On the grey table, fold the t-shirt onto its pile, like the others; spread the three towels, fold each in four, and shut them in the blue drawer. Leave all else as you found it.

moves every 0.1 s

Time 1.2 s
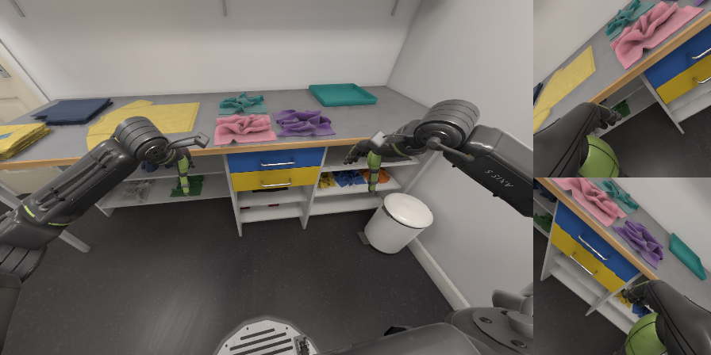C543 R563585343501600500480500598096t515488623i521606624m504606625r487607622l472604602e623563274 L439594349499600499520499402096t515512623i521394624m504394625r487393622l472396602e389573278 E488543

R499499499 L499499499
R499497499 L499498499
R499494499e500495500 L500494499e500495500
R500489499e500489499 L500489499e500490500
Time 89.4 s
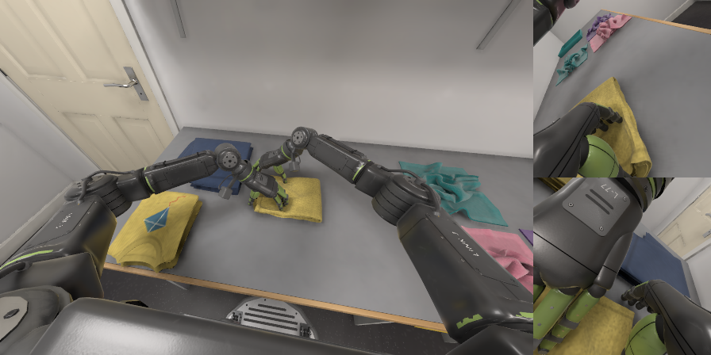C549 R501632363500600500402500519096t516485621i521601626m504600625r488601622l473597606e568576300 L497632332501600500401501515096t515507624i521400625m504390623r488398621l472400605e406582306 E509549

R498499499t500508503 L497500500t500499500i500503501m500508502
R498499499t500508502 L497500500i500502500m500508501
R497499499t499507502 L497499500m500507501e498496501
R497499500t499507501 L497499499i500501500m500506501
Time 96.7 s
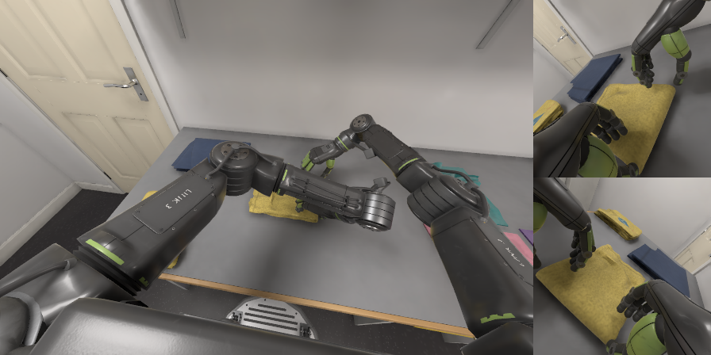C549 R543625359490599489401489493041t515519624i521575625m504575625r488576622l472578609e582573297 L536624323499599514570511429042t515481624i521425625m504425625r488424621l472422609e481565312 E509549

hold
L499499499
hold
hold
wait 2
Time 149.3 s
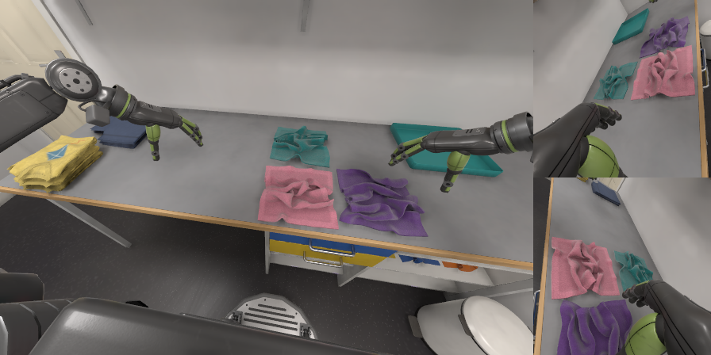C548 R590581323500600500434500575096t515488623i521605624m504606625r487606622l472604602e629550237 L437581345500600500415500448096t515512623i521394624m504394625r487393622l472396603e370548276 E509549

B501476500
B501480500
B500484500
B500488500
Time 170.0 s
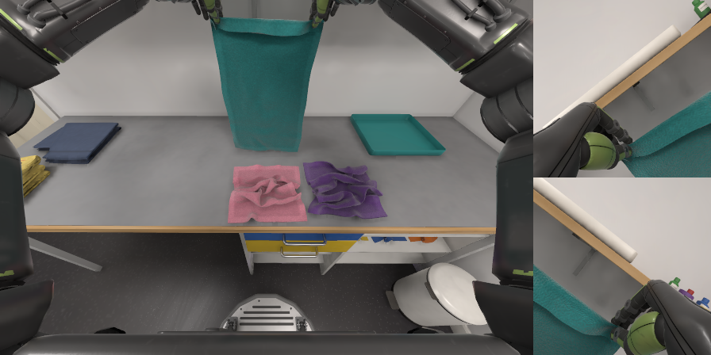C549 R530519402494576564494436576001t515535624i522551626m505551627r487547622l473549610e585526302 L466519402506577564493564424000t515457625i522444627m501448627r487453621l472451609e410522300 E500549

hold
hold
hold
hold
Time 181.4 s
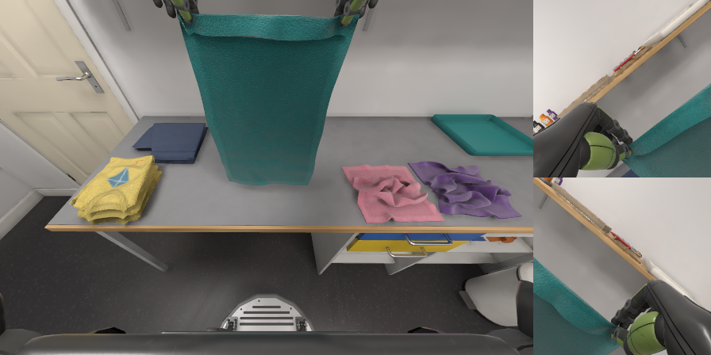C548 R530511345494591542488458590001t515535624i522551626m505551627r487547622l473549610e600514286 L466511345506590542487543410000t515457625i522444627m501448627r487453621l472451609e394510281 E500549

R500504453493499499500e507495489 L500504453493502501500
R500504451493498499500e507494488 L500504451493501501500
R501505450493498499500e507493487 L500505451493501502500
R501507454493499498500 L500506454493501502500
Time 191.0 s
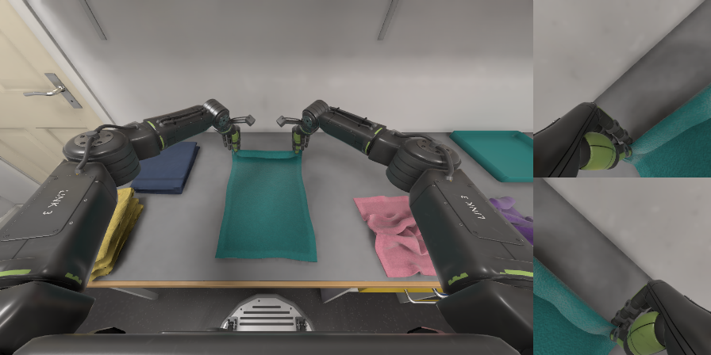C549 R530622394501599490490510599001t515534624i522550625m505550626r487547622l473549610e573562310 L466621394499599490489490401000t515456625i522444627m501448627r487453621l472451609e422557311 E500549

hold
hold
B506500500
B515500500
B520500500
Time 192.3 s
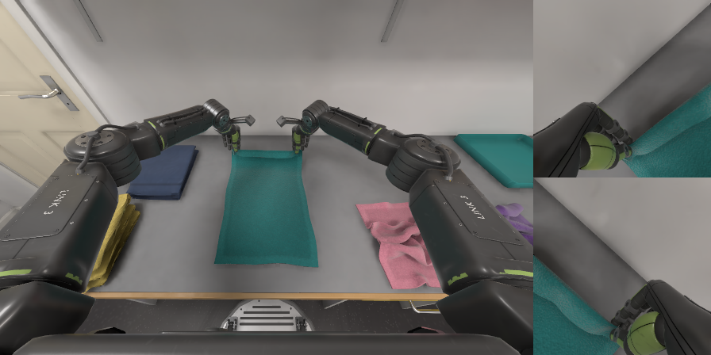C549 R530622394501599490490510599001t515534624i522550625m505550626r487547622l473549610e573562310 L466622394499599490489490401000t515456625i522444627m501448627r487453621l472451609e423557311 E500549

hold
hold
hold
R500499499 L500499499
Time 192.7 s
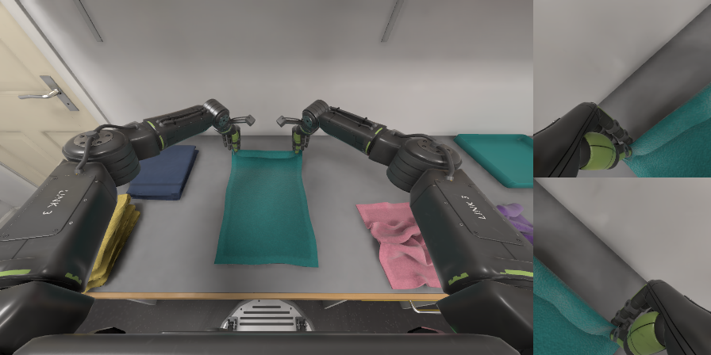C549 R530621394501599490490510599001t515534624i522550625m505550626r487547622l473549610e573562310 L466621394499599490489490401000t515456625i522444627m501448627r487453621l472451609e422557311 E500549

hold
hold
hold
R500502499 L500502499
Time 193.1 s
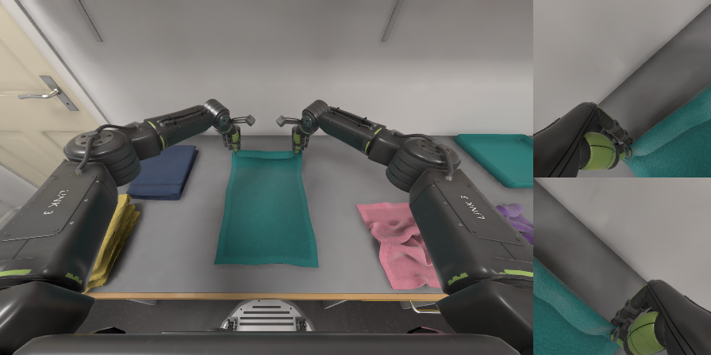C549 R529622394501599490490510599001t515534624i522550625m505550626r487547622l473549610e573562310 L466622394499599490489490401000t515456625i522444627m501448627r487453621l472451609e423557311 E500549

R501506500501500500500 L500506500501500500500
R501509501 L500510502
R501511502501500500500 L500510503501500500500
R501511503502500500500 L500510502502500500500
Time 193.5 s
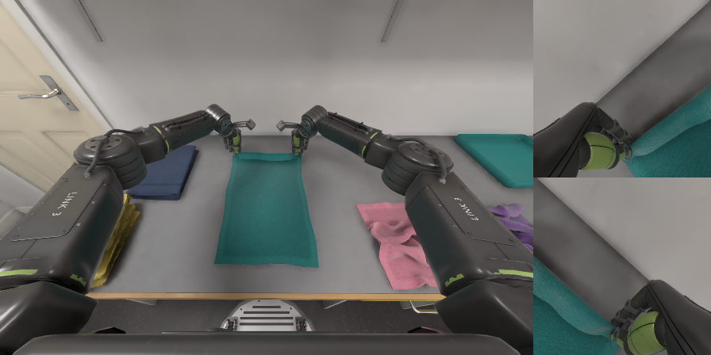C549 R530626396501600491490509599001t515534624i522550625m505550626r487547622l473549610e571564310 L467626396499600491489491401000t515456625i522444627m501448627r487453621l472451609e424560311 E500549

R501511502 L499511502
R501509502501500500500 L499510502501499500500
R501507501501500500500 L500507501501499500500
R501504500 L500504500
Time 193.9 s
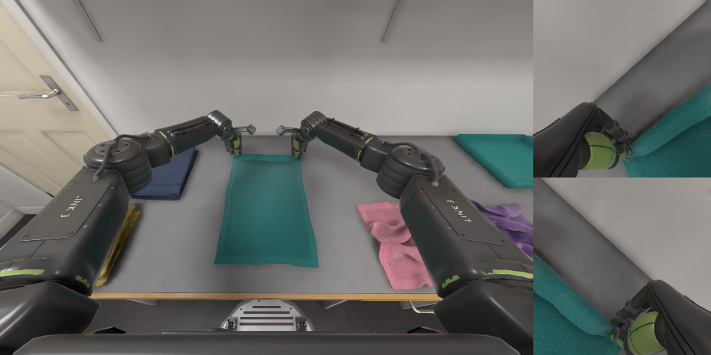C549 R530631397501600493490507599001t515534624i522550625m505550626r487547622l473549610e570567310 L467631397499600493490493401000t515456625i522444627m501448627r487453621l472451609e426563311 E500549

hold
hold
hold
R500498498501500500500t505541478i497477488m500488493r500502500l499502500 L499499498502500500500t506460476i496527487m504513492r500498500l499498500
R500499498503500500500t502523490i499495497m499501497r500509501l498510501 L499499498503500500500t502482490i498510495m503502496r500491501l498492501
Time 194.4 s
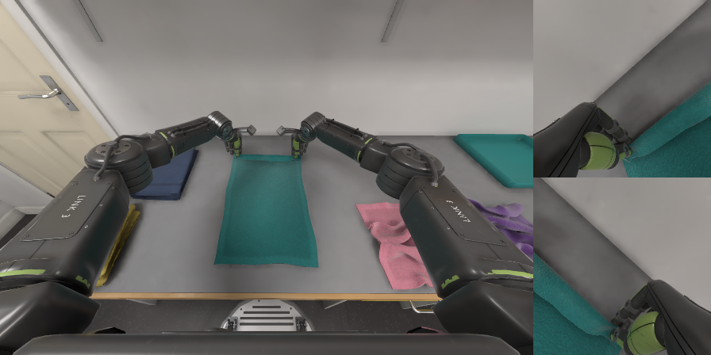C549 R530631397501600494490506599001t515534624i521550626m505550626r487547621l473549610e570567310 L467631397499600494489494401000t515456625i523444627m501448627r487453621l472451609e426563311 E500549

R501499498504500500500t500499499i500513500m499515500r500521502l498517501 L499499498504500500500t500510499i498493498m502488499r499479502l499481501
R501499499504500501500t500489500i500518501m501520501r500519500l500522500 L500499499504500500500t500521500i498486499m501486499r499477502l500480500
R501499500505500501500t500485501i499520500m501517500r501513499l501515499 L500499500505500499500t499524500i499486498m502484499r500485499l501488499
R500499500505500500500i499512499m500508499r500506499l502506499 L501499500505500499500t499517501i500490500m502490500r501495498l501493499
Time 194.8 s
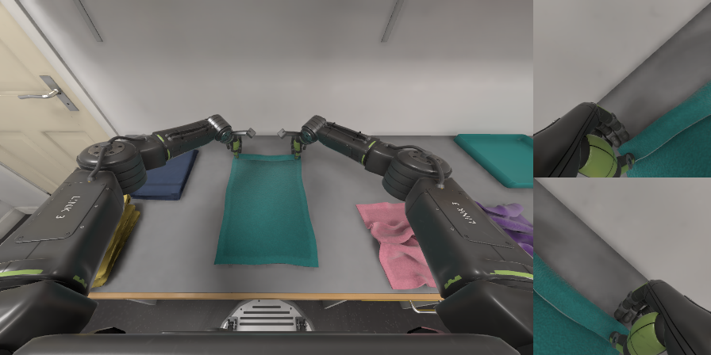C549 R530631398500600500490500599026t515527624i521567626m504569626r487568622l472571610e573568309 L466631398500600500489500401025t515472624i521432626m503434625r487430623l471431610e423563310 E500549

R499499501506500500500t500496500i500503499r500503500l501501499 L500499501506500499500t500505500i500498499m501496500
R500499503507500501500m500499500 L500499503507500499500t500499500i500501500l501497500
R500499505507500501500 L500499505507500499500
R500499507507500501500 L500498507507500499500
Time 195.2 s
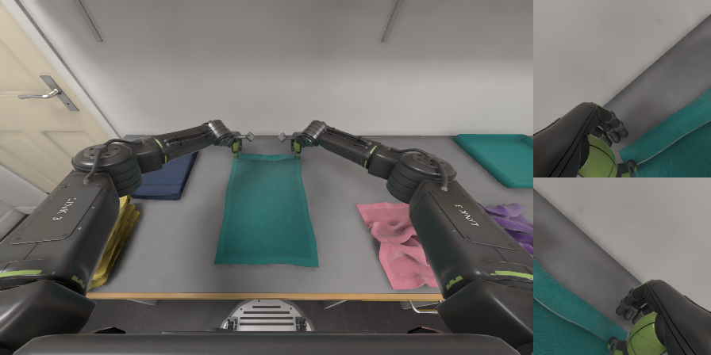C549 R530631400499599510490490599032t515523624i521570625m504570625r487570622l472572609e575569308 L467631400501599510489510401033t515477624i521430625m504430625r488430621l472428609e421564310 E500549

R499499509507500501500 L500499509507500500500
R500498512507500501500 L500499511507500500500e508503501
R500498515507500501500 L500499514507500499500e512503503
R500499516506500501500 L499498517507500499500
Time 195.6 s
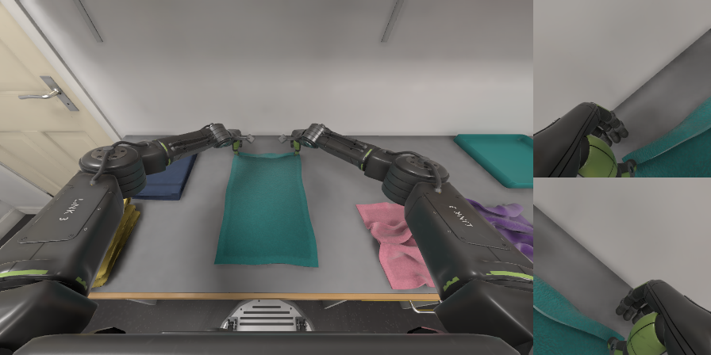C549 R530631406498598520490480597032t515523624i521570625m504570625r487570622l472572609e573571309 L466631406502598520490520403032t515477624i521430625m504430625r488430621l473428609e423565310 E500549

R500499515506500500500 L500498515506500499500
R500497512506500500500t500501500 L500497512506500500500
R500496506505500501500 L500496506504500500500
R500493501503499501500 L500494501503500500500
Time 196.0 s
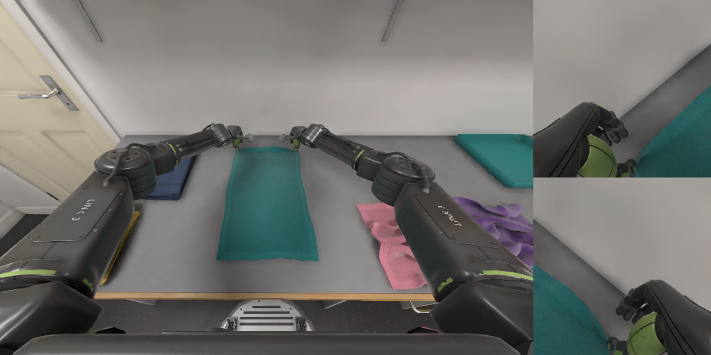C549 R530630412497596528490472595032t515523624i521570625m504570625r487570622l472572609e569572309 L467630412503596528489528405032t515477624i521430625m504430625r488430621l473428609e427567311 E500549

R501488498502499500500e504493501 L500487498502501500500t500500501
R500482497501499500500 L500482496
R500478495500499500500 L500478495500501500500
R500476494500499500500 L500477494500502500500
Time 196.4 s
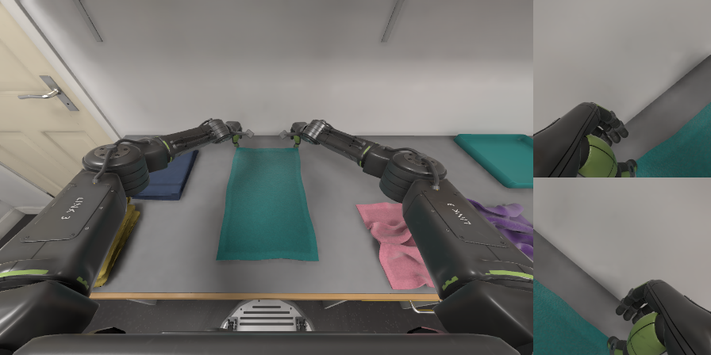C549 R530624411496596529489471595031t515524624i521570625m504570625r487570622l472572609e573569309 L467624412503596529488529405032t515477625i521430625m504430625r488430621l473428609e424564310 E500549

R500476493500499500500 L500477493
R500480492500499500500 L500479492500501499500
R500487494500499500500 L500487494
hold
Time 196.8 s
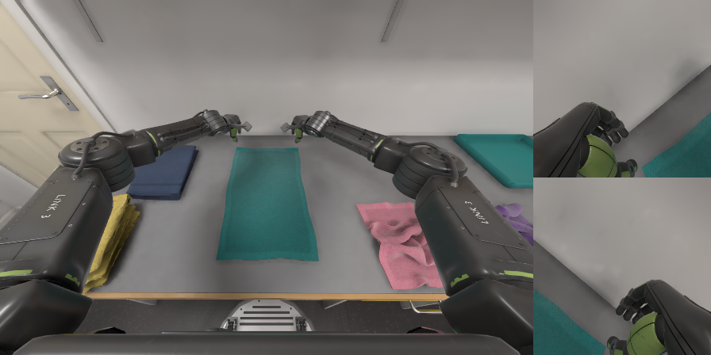C549 R530616409496596529487470595031t515524624i521570625m504570625r487570622l472572609e577565309 L466616410504596529487530405032t515477625i521430625m504430625r488430621l473428609e419560310 E500549

hold
hold
hold
B499496500
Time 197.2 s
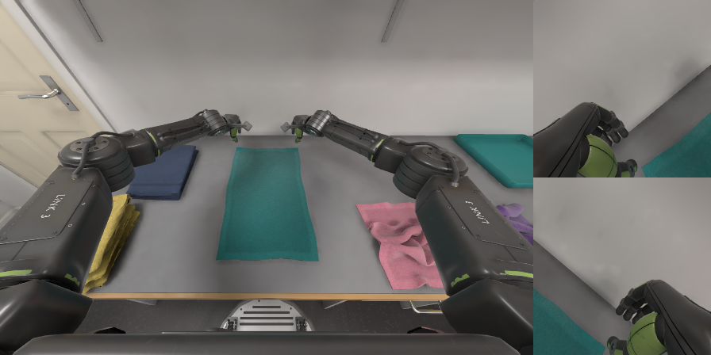C549 R530616409496596529487471595031t515524624i521570625m504570625r487570622l472572609e577565308 L467616409504596529487529405032t515477625i521430625m504430625r488430621l473428609e419560310 E500549

B496488500
B492479500
B490470500
B487463500
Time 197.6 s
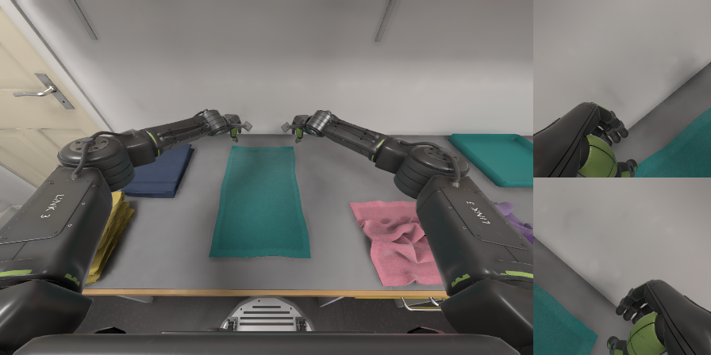C549 R531616409496596529487471595031t515524624i521570625m504570625r487570622l472572609e579565308 L467616409505596529487529405032t515477625i521430625m504430625r488430621l473428609e420560309 E500549

L502498498500500501500 B485456500
B483451500
B481446501
B479441501
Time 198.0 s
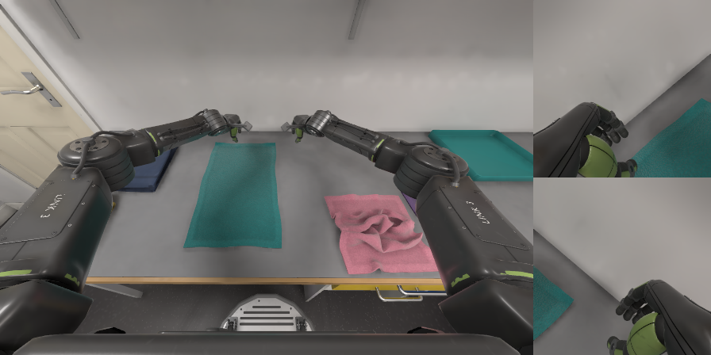C549 R530616409496596529487471595031t515524624i521570625m504570625r487570622l472572609e578565308 L467616409504596529487529405032t515477625i521430625m504430625r488430621l473428609e419560309 E500549

B479438500
B478436499
B478436500
B478436500
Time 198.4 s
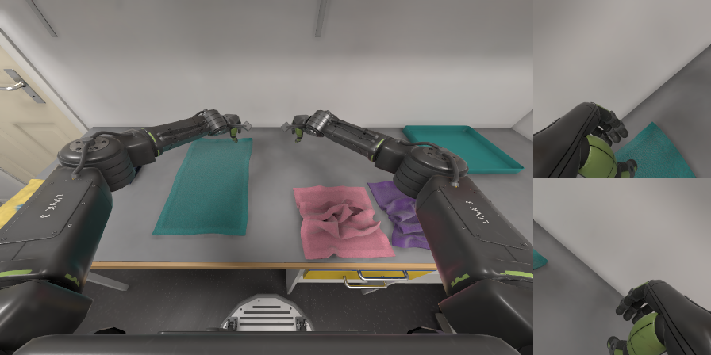C549 R530616409496596529487471595031t515524624i521570625m504570625r487570622l472572609e577565308 L466616409504596529487529405032t515477625i521430625m504430625r488430621l473428609e419560310 E500549

B479438500
B479440500
B480444501
B482449501
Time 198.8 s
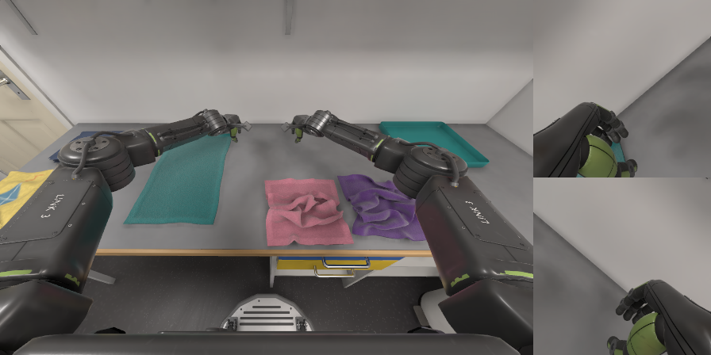C549 R530616409496596529487471595031t515524624i521570625m504570625r487570622l472572609e577565309 L466616409504596529487529405032t515477625i521430625m504430625r488430621l473428609e418560310 E500549

B485455500
B487461500
B489469500
B492477500
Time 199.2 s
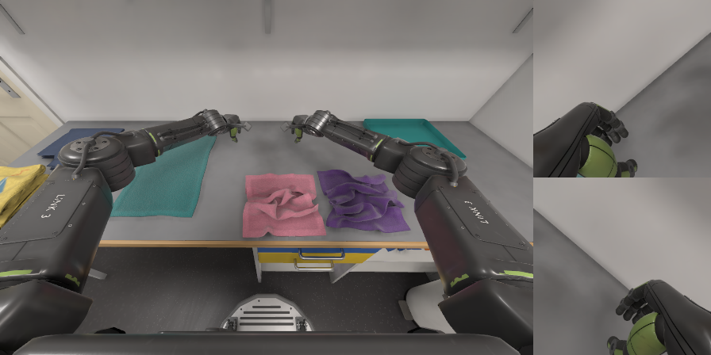C549 R529616409496596529487471595031t515524624i521570625m504570625r487570622l472572609e576565309 L466616410504596529487529405032t515477625i521430625m504430625r488430621l473428609e418560310 E500549

B495485500
L498499499 B497493500
hold
hold
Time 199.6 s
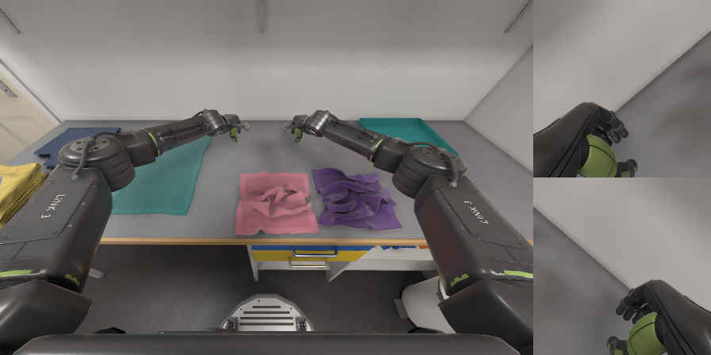C549 R530616409496596529487471595031t515524624i521570625m504570625r487570622l472572609e576565309 L466616410504596529487529405032t515477625i521430625m504430625r488430621l473428609e418560310 E500549

hold
hold
hold
hold
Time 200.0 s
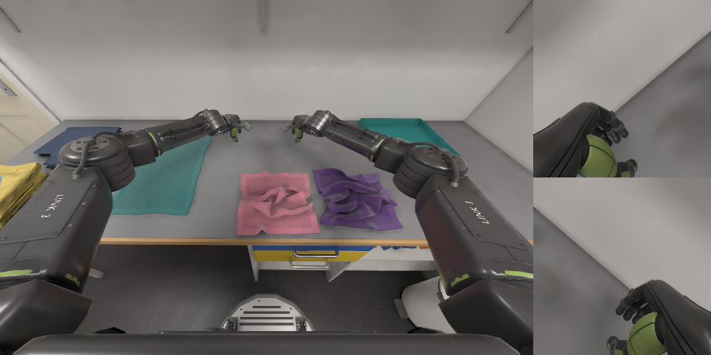C549 R530616409496596529487471595031t515524624i521570625m504570625r487570622l472572609e577565308 L467616409504596529487529405032t515477625i521430625m504430625r488430621l473428609e419560310 E500549

hold
hold
R501498486498500500500t500497500i500503500m500503500r500503500l500504500 L503498485498500500500t500503499i500497500m500497500r500496500l500497500
R503497473497499499500 L508497472497501501500
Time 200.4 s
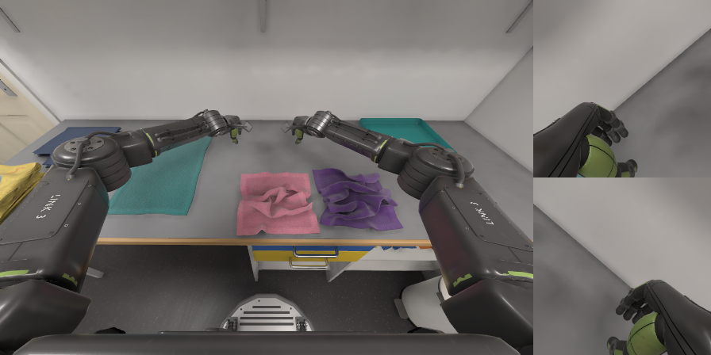C549 R531616405496596527487473595034t515522624i521572625m504571625r487572622l472574609e579565307 L468616405504596527486527405035t515478624i521428625m504428625r488428621l473426609e417559309 E500549

R505496466496499499500l500503500 L510496465496501501500r500497500
R505496463495499499500 L510496462495501501500t500501500
R504497463494499499500e522494490 L510497462494501501500e487492494
R504498464493499499500e519492491 L510499462493501501500e491491496
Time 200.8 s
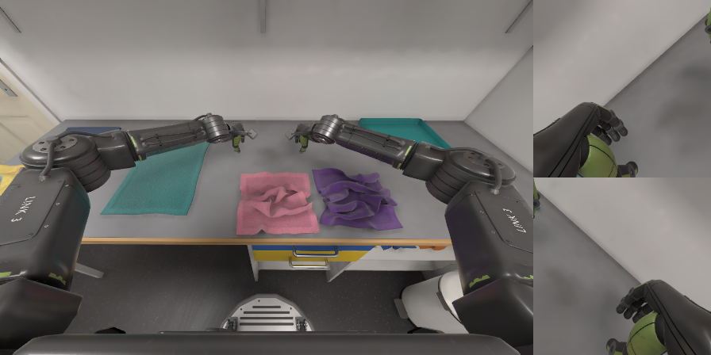C549 R532614390497598520485480597037t515521624i521573625m504573625r487573622l472576609e591563303 L472615389503598520485520403038t515480624i521427625m504427625r488426621l472425609e410557307 E500549

R504499465493499499500e517494491 L509500464493501501500e492493496
R503500467493499499500e514495492 L509499466493502501500e494494497
R502500471493499499500 L507499470493502501500
R502500475493499499500 L506500474493502501500
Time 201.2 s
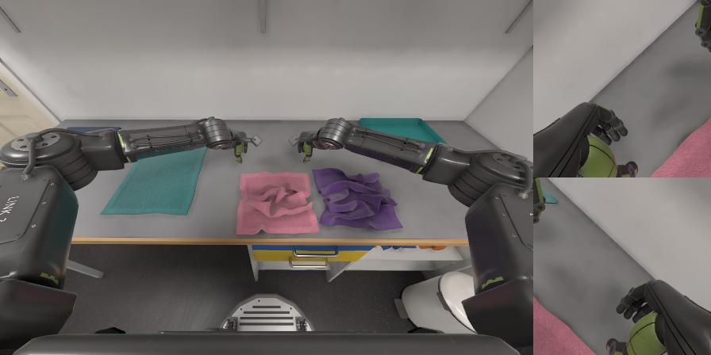C549 R534615376498599510484489598037t515521624i521573625m504573625r487573622l472576609e598561299 L475615375501599510482510402038t515480624i521427625m504427625r488426621l472425609e406554305 E500549

R502505479494498499500 L505506478494502501500
R501511482495498499500 L504512481495501500500
R501517485496498499500 L503517484496501500500
R501519488496499499500 L502519487497502501500
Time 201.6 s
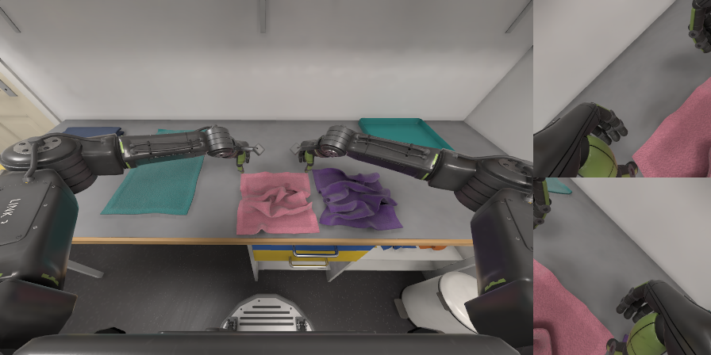C549 R535621369500600503481497598037t515521624i521573625m504573625r487573622l472576609e600562297 L477621367501600503480503402038t515480624i521427625m504427625r488426621l472425609e405555304 E500549

R500520491497499499500 L501519490497501501500
R500517493497499500500 L501517493497501500500e503505501
R500509496 L500510497
hold
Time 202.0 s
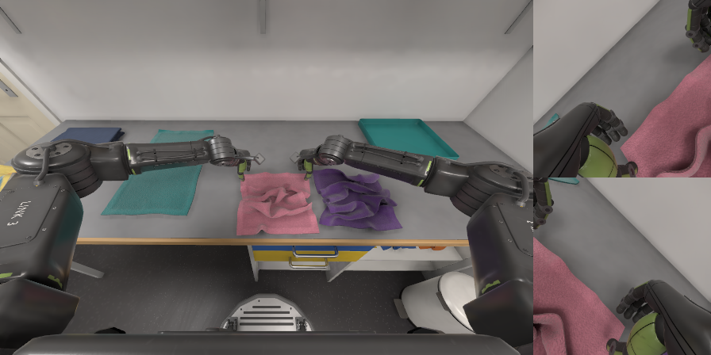C549 R535627366500600500480500598037t515521624i521573625m504573625r487573622l472576609e600565296 L477628365501600500479500402038t515480624i521427625m504427625r488426621l472425609e406558305 E500549

hold
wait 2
R500499499 L500499499
R500500499 L500500499
R500502499 L500502498
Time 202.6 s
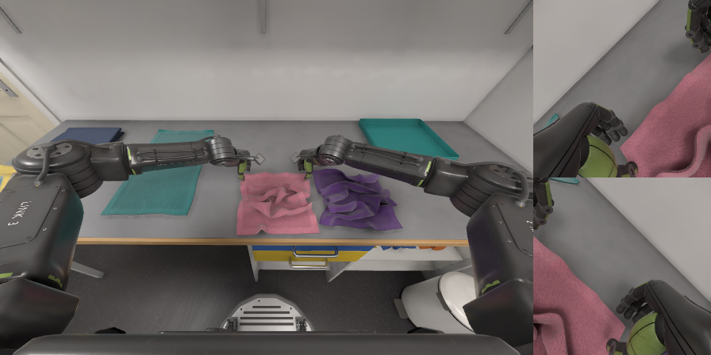C549 R535628366500600500480500598037t515521624i521573625m504573625r487573622l472576609e600565296 L477628365500600500479500402038t515480624i521427625m504427625r488426621l472425609e406559305 E500549

R500504499 L500504498
R500506499 L499506498
R500506499 L499506498
R500506498 L499506498
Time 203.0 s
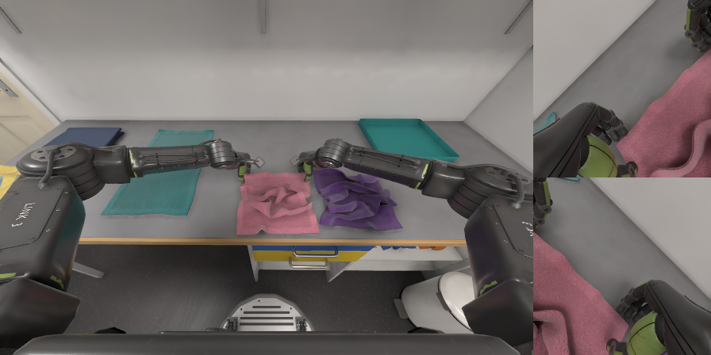C549 R535631366500600500480500598037t515521624i521573625m504573625r487573622l472576609e600567296 L477631364501600500479500402038t515480624i521427625m504427625r488426621l472425609e406560304 E500549

R500506498 L500506499
R501506498 L500506499
R501506499 L500506498
R500505499 L499505498
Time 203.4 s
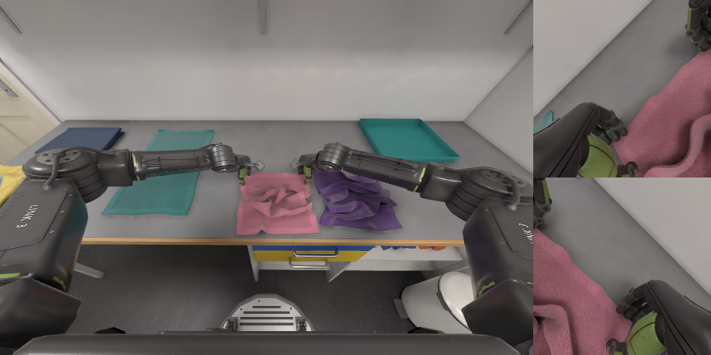C549 R535634366500600500480500598037t515521624i521573625m504573625r487573622l472576609e600568296 L477634364501600500479500402038t515479624i521427625m504427625r488426621l472425609e406562304 E500549

R499503499 L499503499
hold
L500501499500500501500
hold
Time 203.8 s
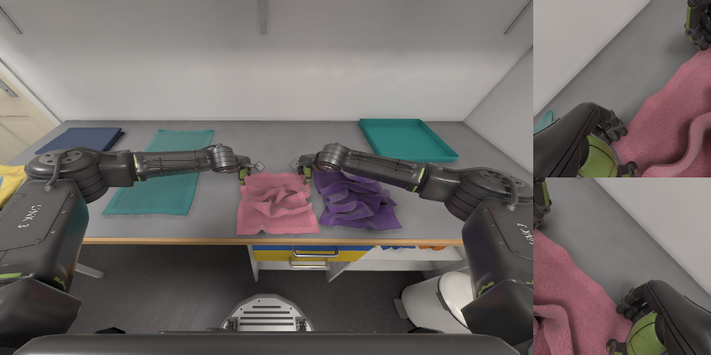C549 R535634367500600500480500598037t515520624i521573625m504573625r487573622l472576609e600569297 L477634364500600500479500402038t515479624i521427625m504427625r488426621l472425609e406563305 E500549

Lm500501500
R500502498t500505500i500496500m500496500r500494500l500495500 Lt500495500i500504500m500505500r500505500l500504500
R500502497 L499502498
Ri500495500m500495500r500494500l500495500 Li500504500m500505500r500505500l500504500
R500502497t500505500i500495500m500496500r500494500l500495500 L499502497t500495500i500504500m500505500r500505500l500505500
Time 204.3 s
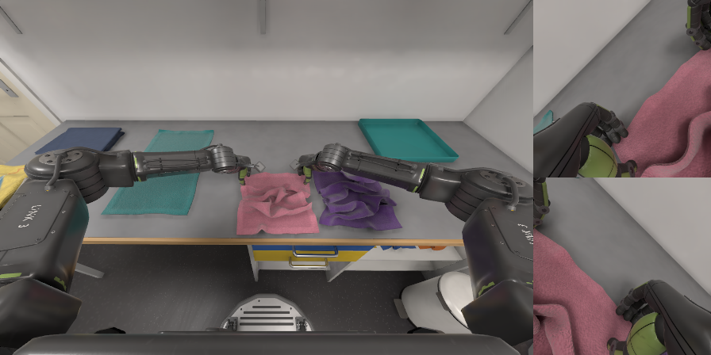C548 R535634366500600500480500598032t514522624i521570625m504569625r487568622l472571609e600569296 L477634364500600500479500402032t515477624i521430625m504431625r488431621l472429609e406563305 E500549

R500502497i500495500m500496500r500494500l500495500 L499502497i500504500m500505500r500505500l500505500
R501502496t501500500i500495500m500496500r500494500l500495500 L499502497t500495500i500505500m500505500r500505500l500505500
Ri500495500m500496500r500494500l500495500 L499502497t500495500i500505500m500505500r500505500l500506500
R501502497i500495500m500496500r500494500l500495500 L499502497t500494500i500505500m500505500r500505500l500506500
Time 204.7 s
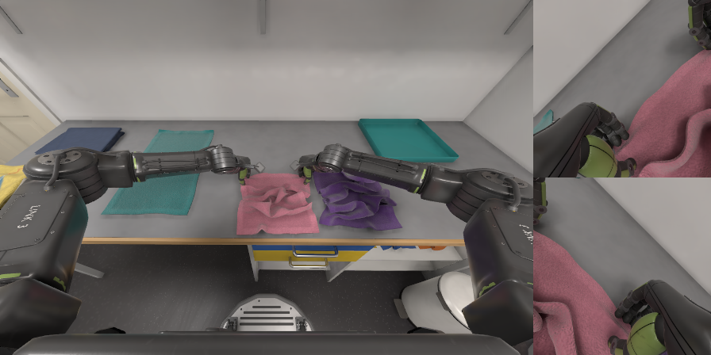C548 R535634366500600500480500598025t515525624i521565626m504565625r487560622l472565609e600569296 L477634363500600500479500402024t515474625i521435625m504436625r488437621l472435610e406563305 E500549

R500502497i500494500m500496500r500494500l500495500 Lt500494500i500505500m500505500r500505500l500506500
R500502497i500494499m500496500r500494500l500495500 Lt501493500i500505500m500505500r500505500l500506500
Ri500493499m500496500r500494499l500495500 Lt501492499i500505500m500505500r500505500l500506500
Ri500494499m500496500r500494499l501495500 Lt501496499i500506500m500505500r500505500l500506500
